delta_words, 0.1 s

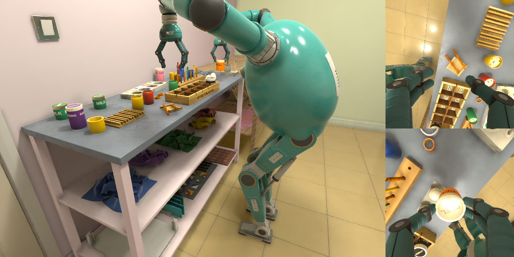R 178 182 1500, 0 100 0, 98 -1 20, 48, tips 0 -33 145, 12 32 146, -12 33 146. L -85 122 892, 0 100 0, -95 0 31, 60, tips 0 39 145, 12 -38 146, -12 -38 146. Base. Camera 1167, -1 41 91, 100 3 0

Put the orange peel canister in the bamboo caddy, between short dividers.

R left 7 up 18 near 49 tipaway 0 close 15t500517496i500488498m500487498 L right 0 open 1t500501500i500500500m500500500 B500500500
